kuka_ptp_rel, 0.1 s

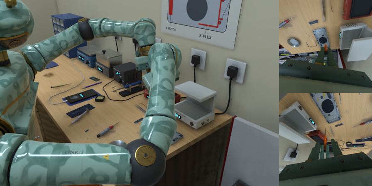R joints 99 17 -58 88 113 -97 -4, 607 36 167, 16 59 -79, -96 -9 -26, 36. L joints 129 30 -99 85 -91 88 114, 616 91 158, 8 -33 -94, 99 -2 10, 10. Torso joints 144. Base. Camera 346 -630 529, 24 85 -46, 96 -28 -2

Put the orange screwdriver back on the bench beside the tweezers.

R: PTP_REL {A1 0.57, A2 -0.65, A3 -0.63, A4 -2.05, A5 1.74, A6 -0.16, A7 2.94}
L: GRIP(0.0)
